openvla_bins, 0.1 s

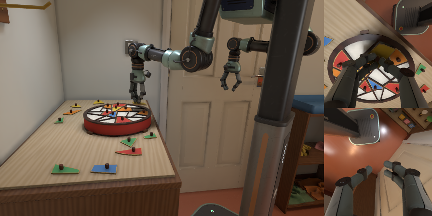R 381 -113 1191, -4 96 29, -73 -23 65, 25, tips 0 -22 146, 12 21 146, -12 21 146. L -120 -42 1051, -4 96 29, 69 23 -68, 2, tips 0 10 145, 12 -12 147, -12 -6 145. Base. Camera 382, 3 -96 -29

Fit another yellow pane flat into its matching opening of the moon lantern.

128 128 128 128 128 128 51 128 128 128 128 128 128 128 128 128 128 128 128 128 127 128 0 128 128 128 128 128 128 128 128 128 128 128 128
